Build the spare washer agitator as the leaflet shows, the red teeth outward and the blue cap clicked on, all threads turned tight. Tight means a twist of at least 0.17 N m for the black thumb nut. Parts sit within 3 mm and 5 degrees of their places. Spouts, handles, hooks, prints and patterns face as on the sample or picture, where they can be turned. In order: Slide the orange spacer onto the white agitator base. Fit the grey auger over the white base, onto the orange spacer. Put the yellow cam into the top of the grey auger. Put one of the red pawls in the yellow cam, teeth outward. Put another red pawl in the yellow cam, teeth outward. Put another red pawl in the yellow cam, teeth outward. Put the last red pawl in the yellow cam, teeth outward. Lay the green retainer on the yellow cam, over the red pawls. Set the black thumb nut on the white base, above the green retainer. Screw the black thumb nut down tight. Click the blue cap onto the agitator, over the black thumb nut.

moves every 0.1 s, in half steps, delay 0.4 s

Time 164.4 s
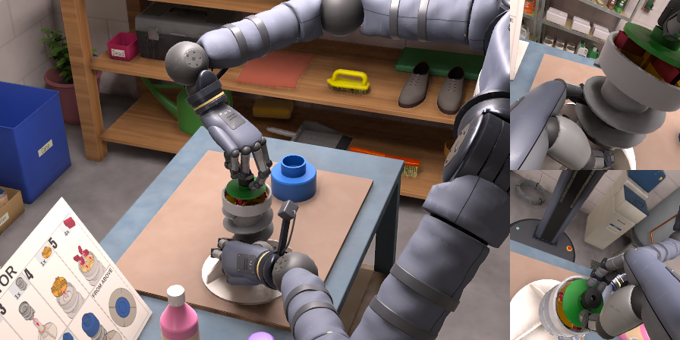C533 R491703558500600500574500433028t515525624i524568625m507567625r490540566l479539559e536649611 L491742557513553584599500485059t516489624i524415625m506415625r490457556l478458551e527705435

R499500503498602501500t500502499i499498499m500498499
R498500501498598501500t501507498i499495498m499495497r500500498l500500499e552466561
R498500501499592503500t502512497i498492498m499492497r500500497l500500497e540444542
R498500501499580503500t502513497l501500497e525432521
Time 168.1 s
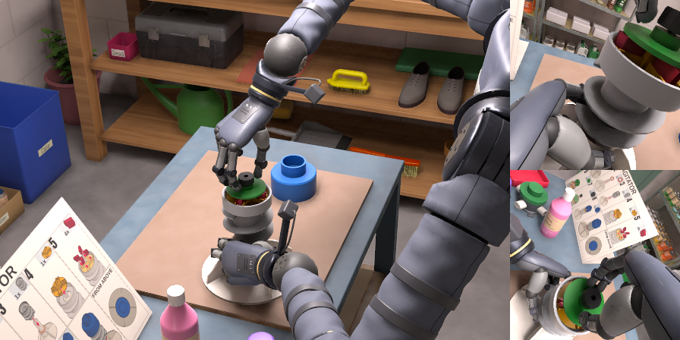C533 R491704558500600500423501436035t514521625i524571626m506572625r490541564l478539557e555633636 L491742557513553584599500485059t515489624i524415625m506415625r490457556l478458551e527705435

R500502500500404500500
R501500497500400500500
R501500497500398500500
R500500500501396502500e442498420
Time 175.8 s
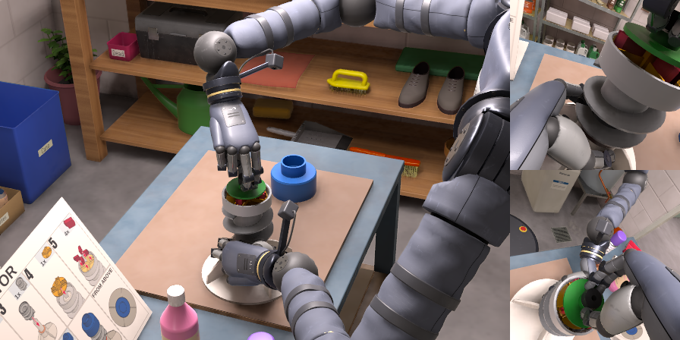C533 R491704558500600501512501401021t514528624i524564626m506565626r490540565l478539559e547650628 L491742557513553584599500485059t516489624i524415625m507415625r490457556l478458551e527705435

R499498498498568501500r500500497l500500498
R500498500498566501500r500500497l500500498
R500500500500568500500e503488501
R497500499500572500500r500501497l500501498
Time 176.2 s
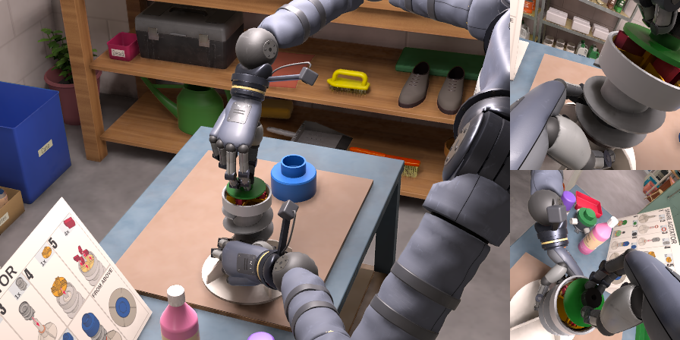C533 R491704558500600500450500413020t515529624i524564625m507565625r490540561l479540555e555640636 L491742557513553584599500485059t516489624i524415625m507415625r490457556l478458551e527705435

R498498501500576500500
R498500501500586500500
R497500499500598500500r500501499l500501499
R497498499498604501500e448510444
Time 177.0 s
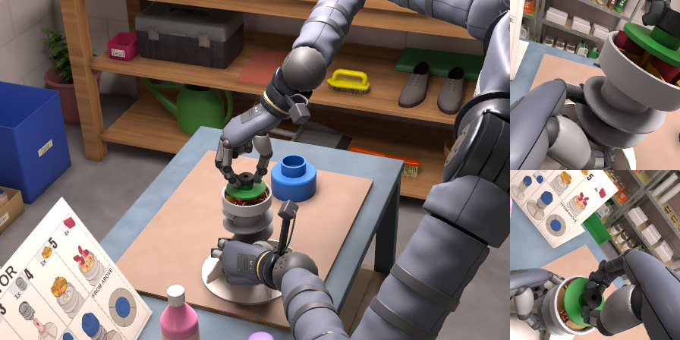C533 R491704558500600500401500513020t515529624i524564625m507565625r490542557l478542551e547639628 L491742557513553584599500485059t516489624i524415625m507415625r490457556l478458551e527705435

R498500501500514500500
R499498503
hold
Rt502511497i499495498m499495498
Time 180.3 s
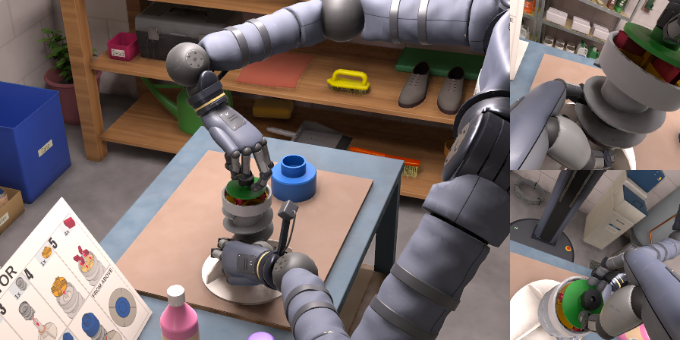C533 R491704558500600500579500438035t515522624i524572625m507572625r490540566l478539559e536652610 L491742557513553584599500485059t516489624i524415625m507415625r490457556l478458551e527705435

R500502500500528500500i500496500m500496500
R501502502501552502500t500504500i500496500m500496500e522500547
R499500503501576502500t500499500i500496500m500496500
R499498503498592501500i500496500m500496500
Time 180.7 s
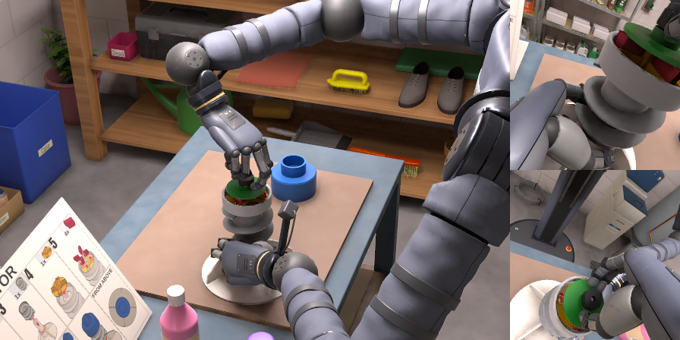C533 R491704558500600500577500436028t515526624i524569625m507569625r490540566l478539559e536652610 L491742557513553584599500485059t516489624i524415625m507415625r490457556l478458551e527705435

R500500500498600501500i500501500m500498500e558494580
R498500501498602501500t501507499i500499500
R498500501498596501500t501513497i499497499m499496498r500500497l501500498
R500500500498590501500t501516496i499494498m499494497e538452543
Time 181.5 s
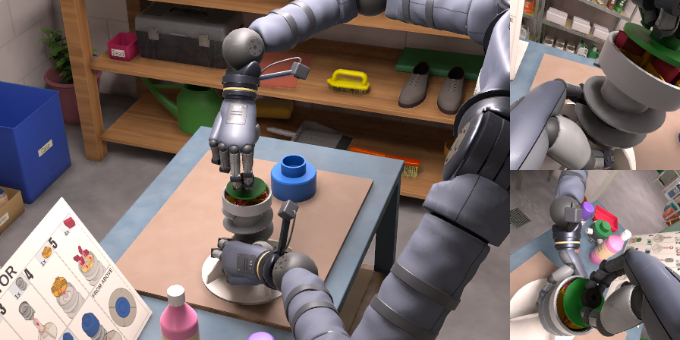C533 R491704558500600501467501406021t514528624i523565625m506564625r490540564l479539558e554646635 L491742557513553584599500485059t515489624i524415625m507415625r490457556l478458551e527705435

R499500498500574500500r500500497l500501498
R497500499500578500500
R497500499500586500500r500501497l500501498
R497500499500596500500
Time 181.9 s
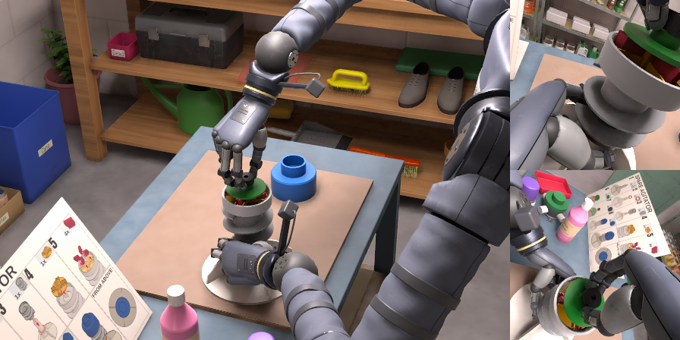C533 R491704558499600500429500430021t514529624i523564626m506564625r490540561l479539555e556638637 L491742557513553584599500485059t516489624i524415625m507415625r490457556l478458551e527705435

R496500502500602500500
R496500502500602500500t503514496r499501499l500501498e444510432
R496498502500590500500
R498498501502572499500
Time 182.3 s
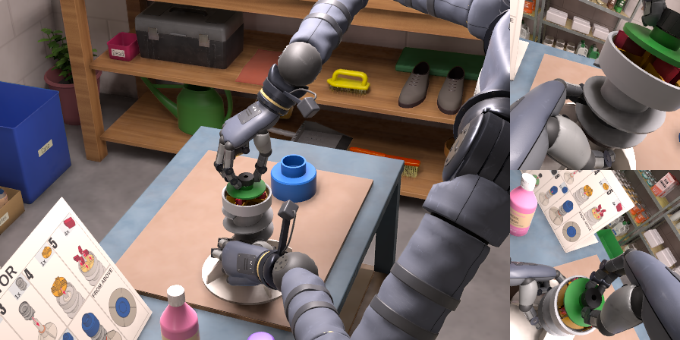C533 R491704558500600500402500482020t514529624i523564625m506564625r490541558l479541553e553640635 L491742557513553584599500485059t516489624i524415625m507415625r490457556l478458551e527705435

R498498501502542499500t504514496r500502499
R498500501502518499500
hold
hold
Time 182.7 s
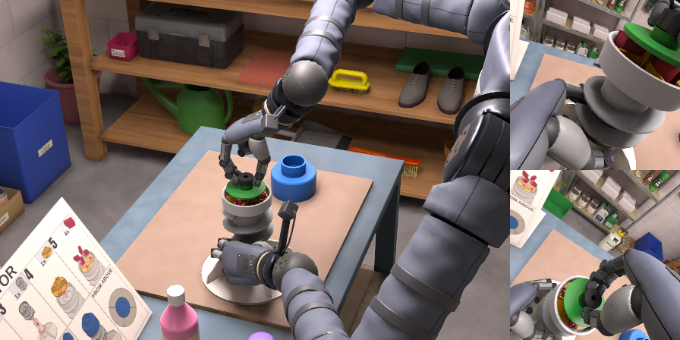C533 R491704558499600499412500547021t514528624i523564625m506563625r490542556l478542551e543642623 L491742557513553584599500485059t516489624i524415625m507415625r490457556l478458551e527705435

R496498502502498499500t503512497i499496499m500496498
R496498502502492499500t501504499i500498499m500498499
R496500502500472500500t500499500i500501500m500501500
R498500501500450500500t500498500i500502500m500502500e525490539
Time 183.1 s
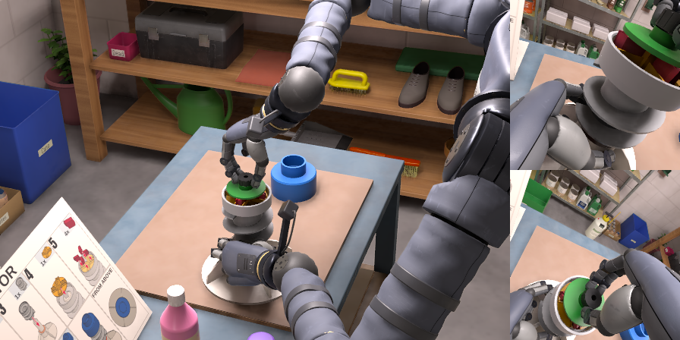C533 R491704558499600500419500558020t514528624i523564625m506564625r490543556l478542551e540644619 L491742557513553584599500485059t516489624i524415625m507415625r490457556l478458551e527705435

R499500503501426497500t500498500i500504500m500504500 Le503498501
R501502502501408497500t500497500i500505500m500505500e550486562
R501502502500398500500t500497500m500505501r500499502l500499501 Le498506496
R500498500500398500500i500503501r500498506l501498505
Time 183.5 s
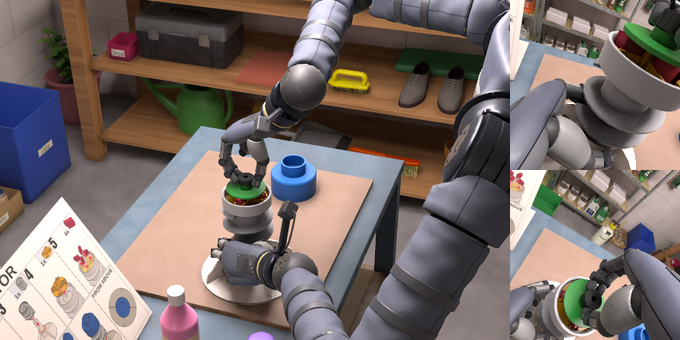C533 R491704558499600500409499541024t514525624i523565625m506565625r490543556l478542551e543643623 L491742557513553584599500485059t515489624i524415625m507415625r490457556l478458551e527705436

R501498502500410500500t501499500m500502500r500498504l500499504e531482529
R501502502499422498500i500501501r500497504l501499506
R498500501500430500500i500501500r500499505
R498500501498432501500l501499504
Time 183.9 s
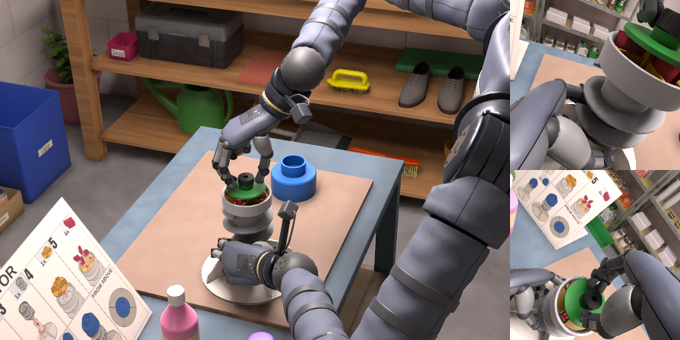C533 R491704558500600500402500480032t514523624i523569625m506570625r490542557l478541551e551640632 L491742557513553584599500485059t516489624i524415625m507415625r490457556l478458551e527705435

R497498499498432501500r500501503l500500502
R498500501500430500500r500500502l500500501e489556492
R502502499502422499500r500500501
R502502499500414500500
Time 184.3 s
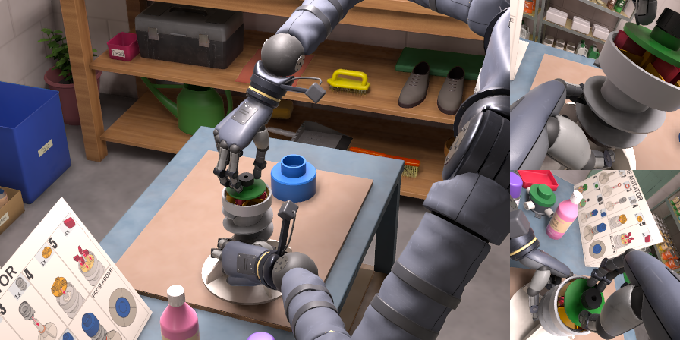C533 R491704558500600501428500431034t515522624i523571625m506571625r490540563l479539558e555637637 L491742557513553584599500485059t516489624i524415625m507415625r490457556l478458551e527705436

R500500500500406500500
R500500500500400500500
R500500500500398500500e443508426
R500500500502398499500
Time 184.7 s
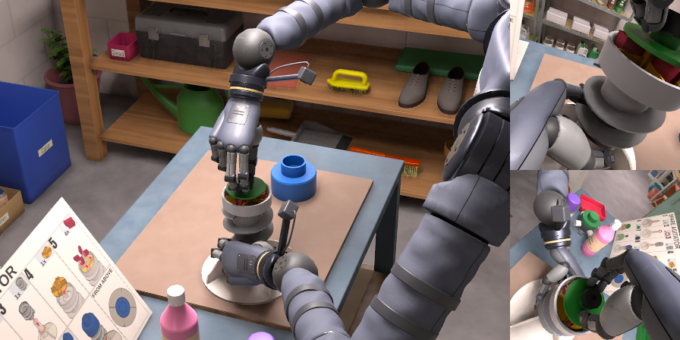C533 R491704558500600501474501403034t515522624i523571625m506571625r490540566l479539559e554647635 L491742557513553584599500485059t516489624i524415625m507415625r490457556l478458551e527705435

R500500500502412499500
R500500500502430499500
R501500502503456501500
hold
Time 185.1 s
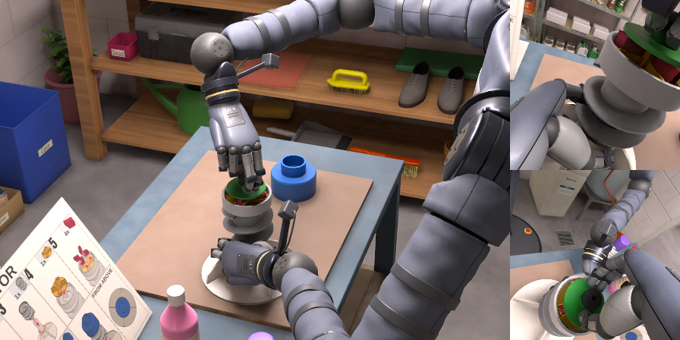C533 R491704558500600500553500415034t515522624i523571625m506571625r490540566l479539559e541652619 L491742557513553584599500485059t516489624i524415625m507415625r490457556l478458551e527705435

hold
R498502501500500500500
hold
R500500500
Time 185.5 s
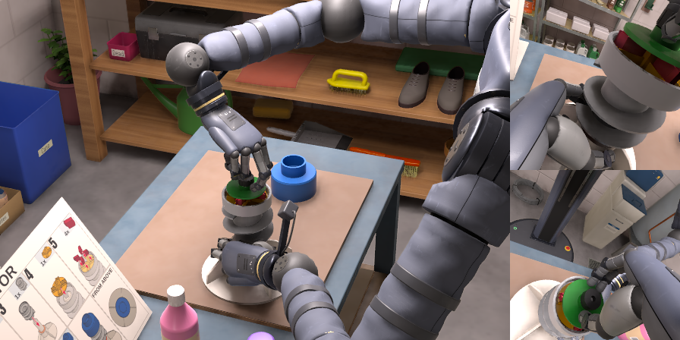C533 R491704558500600500579500438034t515522624i523571625m506571625r490540566l479539559e536652610 L491742557513553584599500485059t516489624i524415625m507415625r490457556l478458551e527705435

Rt500503500i500498500m500498500
R500500500500502500500t500505500i500495500m500496500
R500500500500506500500t500505500m500496500
R500500500500524500500t500504500i500495500m500496500e509492522
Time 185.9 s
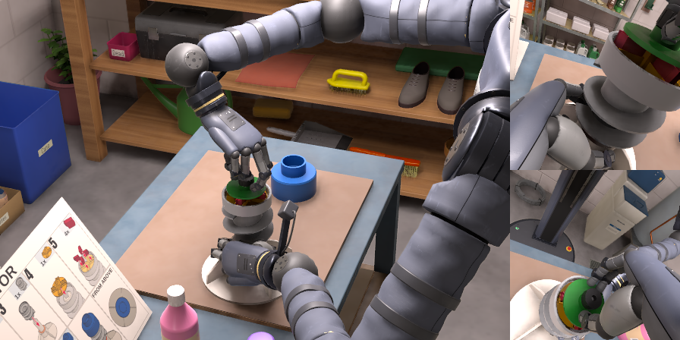C533 R491704558500600500579500438034t515522624i523571625m506571625r490540566l479539559e536652609 L491742557513553584599500485059t516489624i524415625m507415625r490457556l478458551e527705435

R500500500500546500500t500504500i500495500m500496500
R501500502500570500500t500499500i500495500m500496500
R501500502498590501500t500499500i501500500m500495500
R499500503498600501500i500501500m500498500e556496581
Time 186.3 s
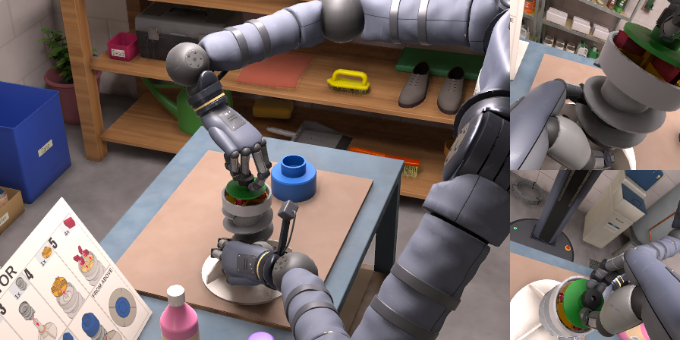C533 R491704558500600500576500435026t515526624i523567625m506567625r490540566l479539559e536652610 L491742557513553584599500485059t516489624i524415625m507415625r490457556l478458551e527705435

R499500503500602500500t501507499i499497499m500498499
R498500501501596502500t501513497i499493498m500496498r500500497l500500498
R498500501499590503500t502516496i499491498m500493497l501500497e543460547
R498500501498584501500r500500497e529438530
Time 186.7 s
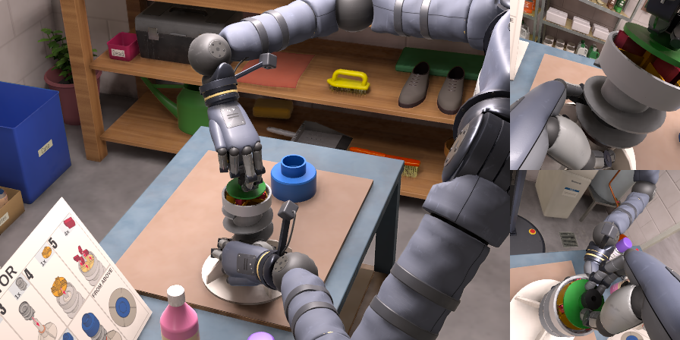C533 R491704558500600500522500402024t514526625i524565626m506564626r490540566l479539559e546652626 L491742557513553584599500485059t516489624i524415625m507415625r490457556l478458551e527705435

R498500501498574501500r500500497l501501497
R498500501498568501500t501514496r500500497
R500500500500568500500r500500497l500500498e504486503
R500500500500572500500t501513497m499494498r500500497l500500498
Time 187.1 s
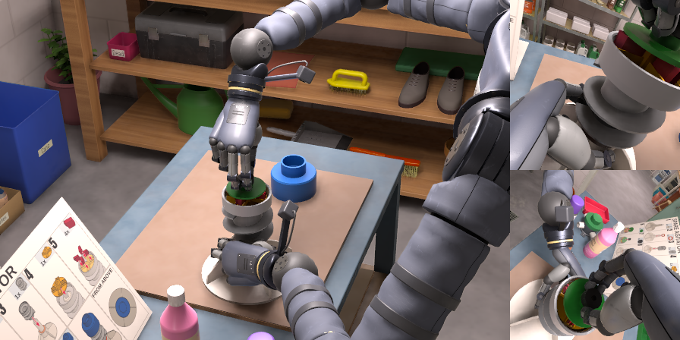C533 R491704558500600501463501407020t515529624i524564626m507564625r490540563l479539557e553647635 L491742557513553584599500485059t516489624i524415625m507415625r490457556l478458551e527705435

R498500501500576500500l500500498
R498500501500582500500t501514496r500501498l500501498
R498500501500594500500m500493497r500501498l500501498
R498500501498602501500
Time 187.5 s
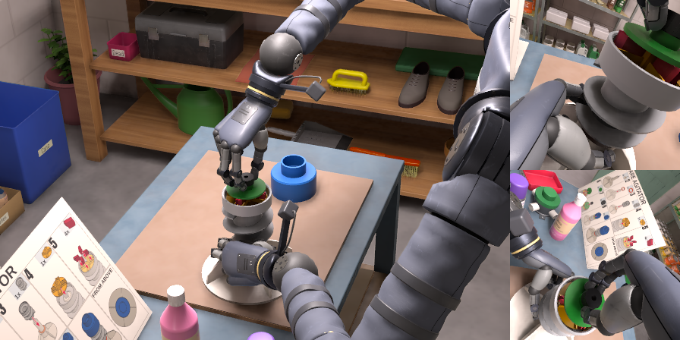C533 R491704558500600501422500437020t515529624i524563626m507564625r490540560l479540554e556638637 L491742557513553584599500485059t516489624i524415625m507415625r490457556l478458551e527705435

R498500501498602501500e447508438
R498500501500592500500r499501499l500501499
R498500501502576499500
R499500503502550499500
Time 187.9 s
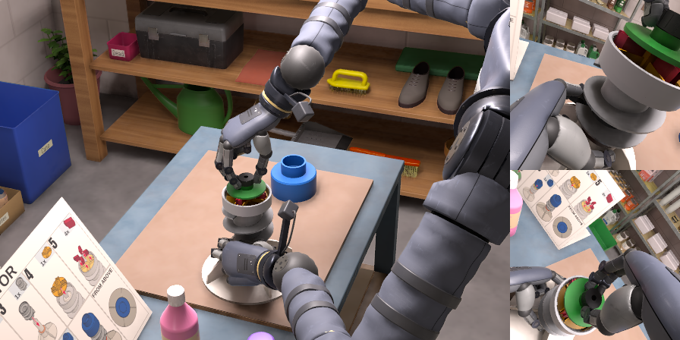C533 R491704558500600500400500505020t515529624i524563626m506564625r490541557l478541552e549642630 L491742557513553584599500485059t516489624i524415625m507415625r490457556l478458551e527705436

R499500503502522499500t502515496m500494498r500502500
hold
hold
R499500503500498500500t501511497i499495498m500496498
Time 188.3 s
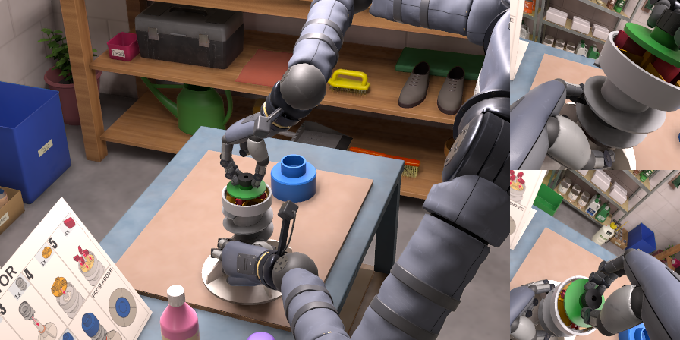C533 R491704558499600500417500556020t514528624i524563626m506563625r490541556l478542551e541644619 L491742557513553584599500485059t516489624i524415625m507415625r490457556l478458551e527705435

R499500503500492500500t500503499i500498499m500499499r500499500
R498500501500472500500t500499500i500501500m500501500
R498500501500448500500t500498500i500502500m500503500e526486536
R501500502500424500500t499497500i500504500m500504500 Le500500500
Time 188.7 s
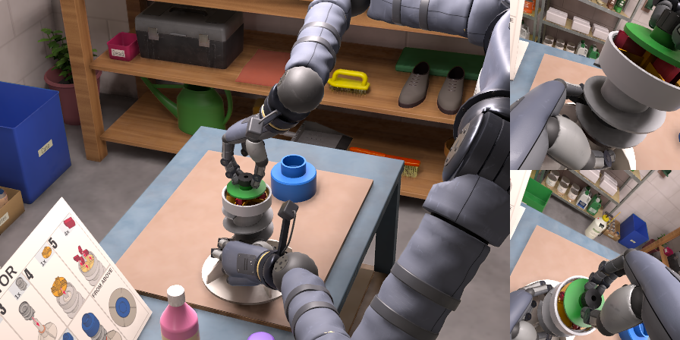C533 R491704558500600500418500558020t514528624i524563626m506563625r490543556l478542551e540644619 L491742557513553584599500485059t516489624i524415625m507415625r490457556l478458551e527705435

R500500500499406498500t499497500i500506500m500505500l500500501
R500498500499398498500t500496500i500507500m500505500r500500503l500499501
R504502498500398500500m500504500r500499504l501498505e549488551
R502500499498410501500t501499500r500498507l501497505e535472532
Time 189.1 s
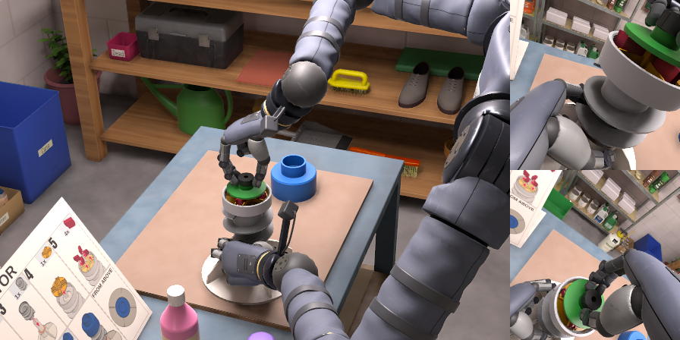C533 R491704558500600501406499534025t515525625i524564625m506565625r490542556l478542551e543642623 L491742557513553584599500485059t516489624i524415625m507415625r490457556l478458551e527706435

R499500498497422499500l501498505
R499498498498430501500r500499504l500499504
R500500500498432501500r500500502l500500503
R500498500498434501500r500500502e499538503
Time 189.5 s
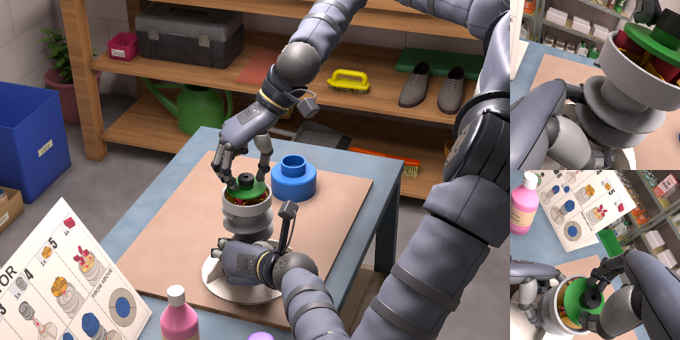C533 R491705558500600501410501457035t515521625i524572625m507571625r490541561l479540555e554638635 L491742557513553584599500485059t516489624i524415625m507415625r490457556l478458551e527705435

R500498500500432500500e495560498
R500502500500424500500
R500502500500416500500
R500500500500408500500
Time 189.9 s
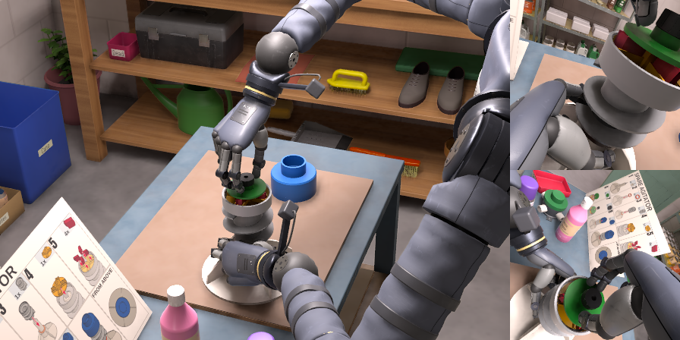C533 R491704558500600500441500419035t515522625i524572625m507571625r490540565l478539559e555640637 L491742557513553584599500485059t516489624i524415625m507415625r490457556l478458551e527705435

R502500499500400500500e448520439
R501500497500398500500
R500500500502396499500
R500500500502406499500e451492420
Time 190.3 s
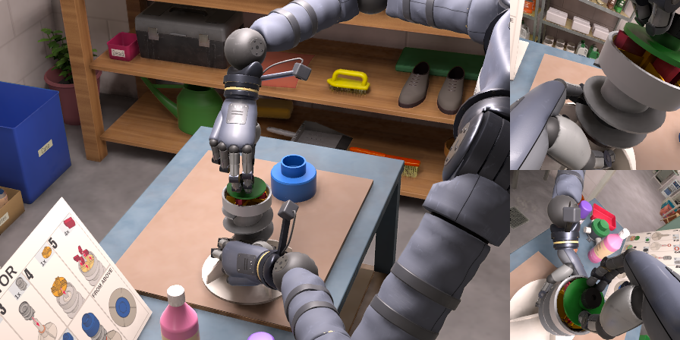C533 R491704558500600500489500401035t515522625i524572625m507571625r490540566l478539559e552649634 L491742557513553584599500485059t516489624i524415625m507415625r490457556l478458551e527705435

R500500500503424501500
R499498503501450502500
R499500503
hold
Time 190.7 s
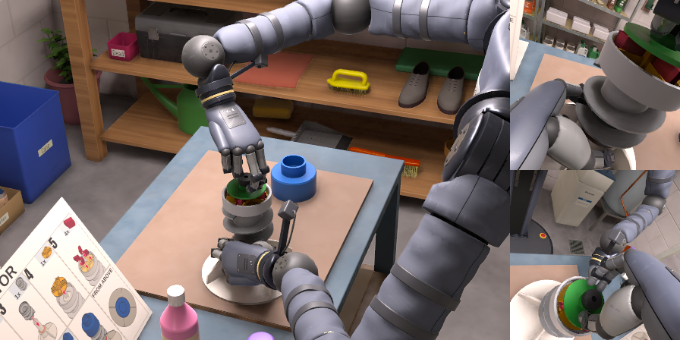C533 R492704558500600499565499424035t515522625i524572625m507571625r490540566l478539559e539652615 L491742557513553584599500485059t516489624i524415625m507415625r490457556l478458551e527705435

hold
Rt500501500i499499500
Rt500506500i499495500m500496500
R500500500502506499500
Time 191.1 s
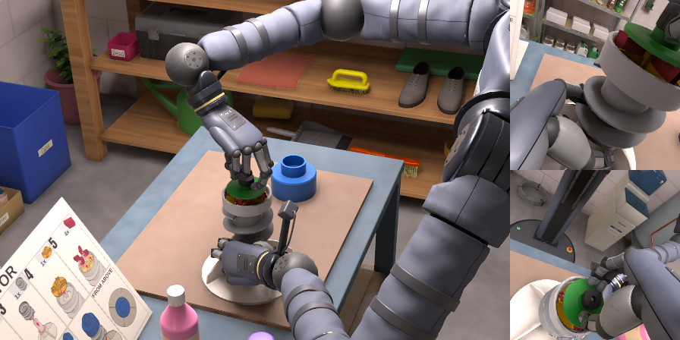C533 R491704558500600499580500440035t515522625i524572625m507571625r490540566l478539559e536651610 L491742557513553584599500485059t516489624i524415625m507415625r490457556l478458551e527705435

R500500500500528500500t500505500i500495500m500496500
R500500500500554500500t500505500i500495500m500496500
R501500502500578500500t500500499i500495500m500496500e542502571
R501500502500594500500i500495500m500496500
R500500500498602501500t501499500i500500499m500496501
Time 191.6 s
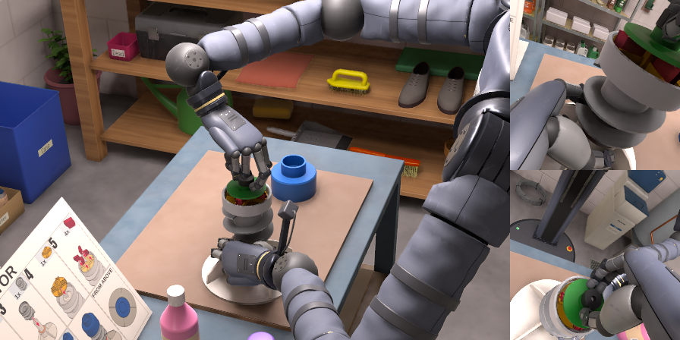C533 R491704558500600500577500437027t515526625i523567625m506568625r490540566l478539559e536651610 L491742557513553584599500485059t516489624i524415625m507415625r490457556l478458551e527705435

R498500501499602503500t501507499i500498499m500499499e556482572
R498500501499596503500t501513498i499496499m500497498r500501498l501501498
R498500501498590501500t501517496i499493499m499495497r500500497e538450543
R498500501498582501500t501515496i499492498m499493497l501500497
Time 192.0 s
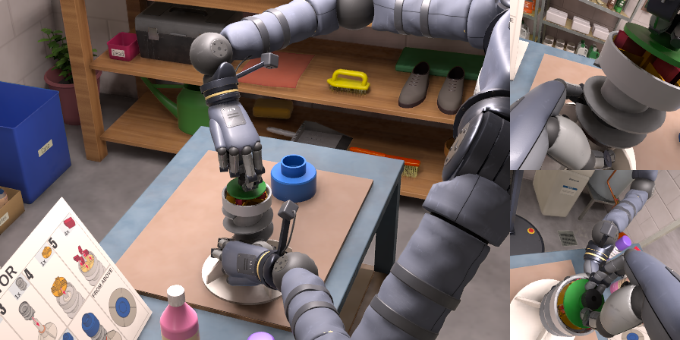C533 R491704558500600501519501402023t515526624i524563626m507564626r490540566l478539559e546652627 L491742557513553584599500485059t516489624i524415625m507415625r490457556l478458551e527705435

R497500499498574501500r500500497l500500498
R497500499498570501500t501512497r500500497l500500498
R498500501500570500500t501514496i498492498r500500497l500500498e503482501
R498500501500572500500r500500497l500501498
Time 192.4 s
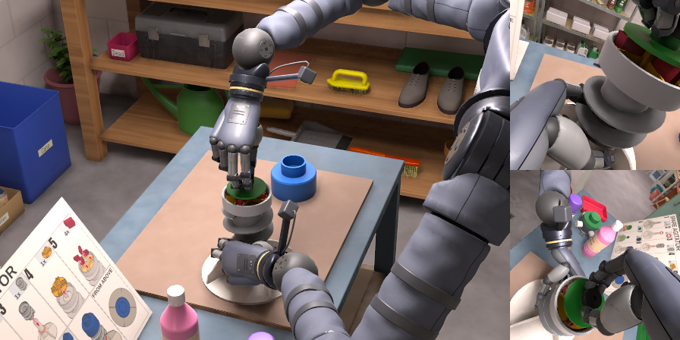C533 R491704558500600501461501408020t515529624i524564626m506565625r490540564l479540557e553646635 L491742557513553584599500485059t516489624i524415625m507415625r490457556l478458551e527705435

R498500501500578500500m500494498l500501498
R498500501500588500500r500501497l500501498
R496500502500598500500l500501498
R496500502501602502500l500501498
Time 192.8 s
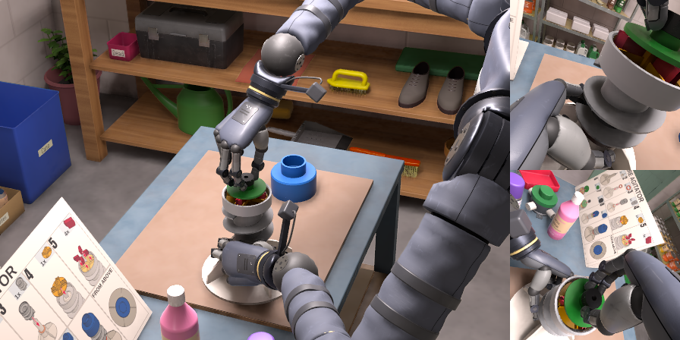C533 R491704558500600501421500439020t515529624i524563626m506564625r490540560l479540555e556637637 L491742557513553584599500485059t516489624i524415625m507415625r490457556l478458551e527705436

R496500502501602502500t500514496r499501499e444508432
R496500502500592500500
R499500503500574500500
R499500503500544500500r500502499
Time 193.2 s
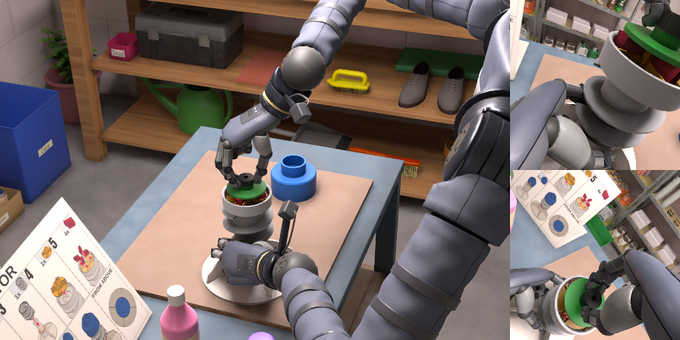C533 R491704558500600500400500500020t515529624i524563626m506564625r490541557l478541552e551640632 L491742557513553584599500485059t516489624i524415625m507415625r490457556l478458551e527705435

R499500503502518499500
Rt501513497i499494498m500495498
Rt502515496i499493498m500494498
Rt501513497i499494498m500495498
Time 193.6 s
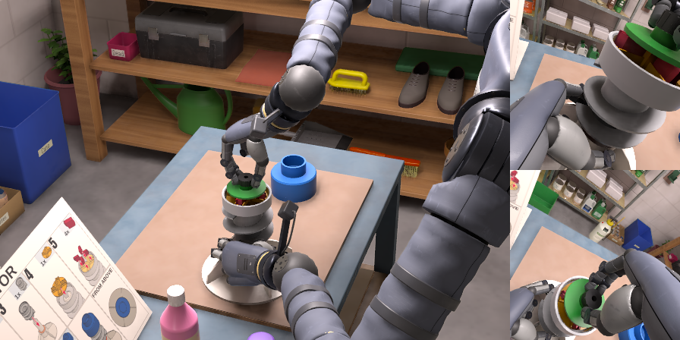C533 R491704558500600500418500557020t514528624i524563626m506564625r490542556l478542551e541643620 L491742557513553584599500485059t516489624i524415625m507415625r490457556l478458551e527705436

R499500503500498500500t501506499i500498499m500498499
R499500503500494500500t500499500i500501500m500501500
R499500503500476500500t500498500i500502500m500502500e511488517
R499500503499452498500t500497500i500503500m500503500
R500500500499428498500t500497500i500504500m500505500
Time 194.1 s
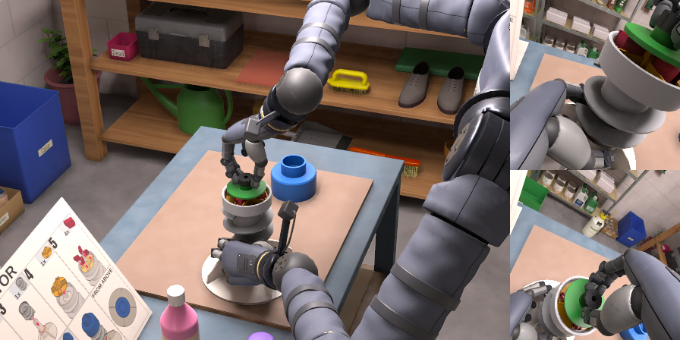C533 R491704558500600501420499560020t514528624i524563626m506563625r490543556l478542551e540643617 L491742557513553584599500485059t516489624i524415625m507415625r490457556l478458551e527705435

R502500499500408500500t500496499i500507500m500506500r500498504l501498502e550490564
R502500499500398500500t500497500r500499503l501497503
R502500499500396500500t501499500r500498507l500498505e552484556
R500502500497406499500r500500504e536480535
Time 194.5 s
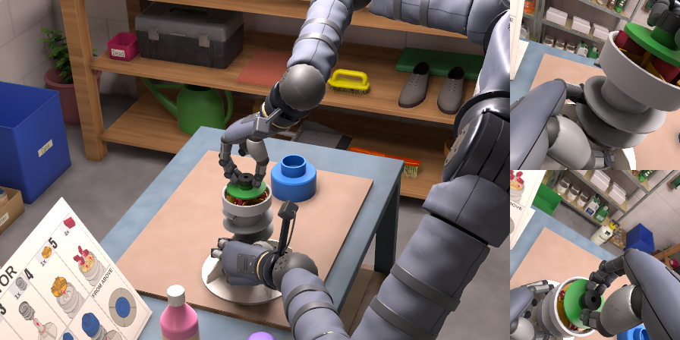C533 R491704558500600501411500545025t514525625i524565625m506565625r490543556l478542551e542642621 L491742557513553584599500485059t516489624i524415625m507415625r490457556l478458551e527705435

R500500500497420499500r500500504l500500503
R500500500498428501500r500500502
R499500498498432501500r500500502l501500502
R497498499500434500500
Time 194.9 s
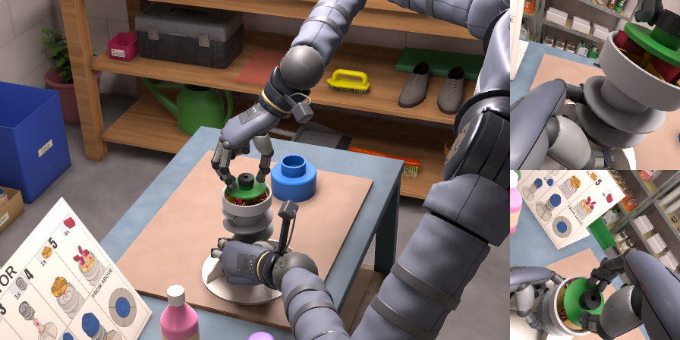C533 R491704558500600502405501468035t515522624i524571625m506571625r490541561l478539555e554638635 L491742557513553584599500485059t516489624i524415625m507415625r490457556l478458551e527705435

R499498498500432500500r500500502l500500502e494554497
R500500500500426500500r500499501
R501502502499418498500r500499501l500500501
R500500500500412500500
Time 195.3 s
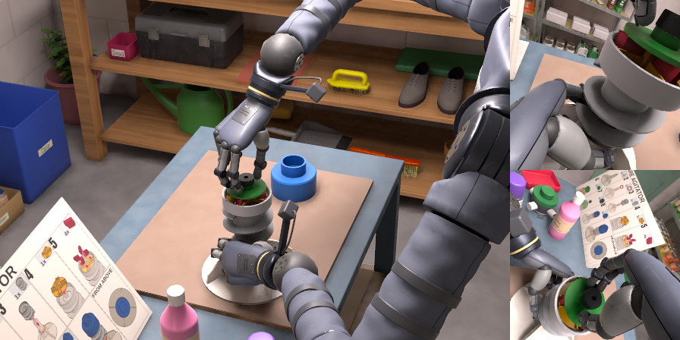C533 R491704558500600501430500429035t515522624i524571625m506571625r490541564l478539557e555637637 L491742557513553584599500485059t516489624i524415625m507415625r490457556l478458551e528704436

R501502497500404500500
R502500499500398500500e443510430
R500500500500396500500
R498498501500402500500
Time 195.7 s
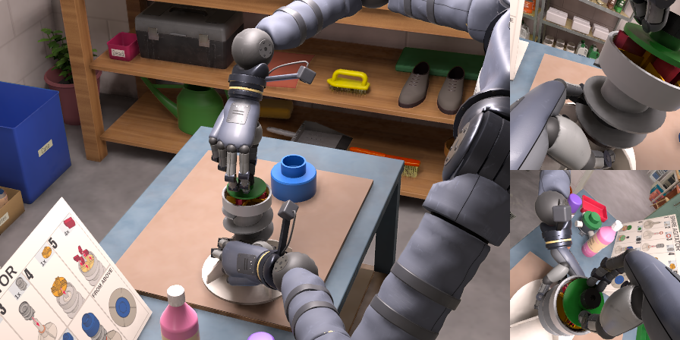C533 R491704558500600501484501401035t515522624i524571625m506571625r490541566l478539559e551650632 L491742557513553584599500485059t516489624i524415625m507415625r490457556l478458551e527705435

R500500500502418499500
R500500500503442501500
R501502502503470501500e485492472
hold
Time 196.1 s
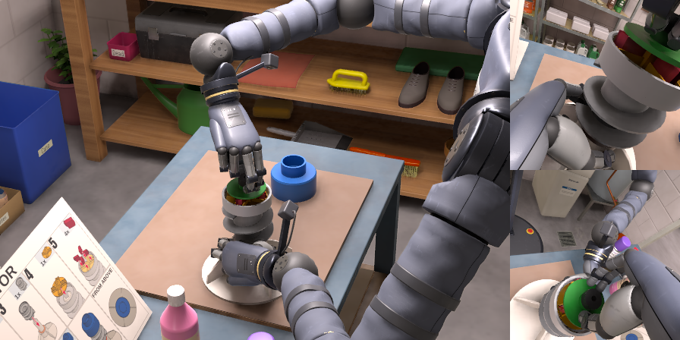C533 R491704558500600499554500416035t515522624i524571625m506571625r490540566l478539559e539652616 L491742557513553584599500485059t516489624i524415625m507415625r490457556l478458551e527705435

hold
R498500501
Rt500505500i500495500m500496500
R500500500500502500500
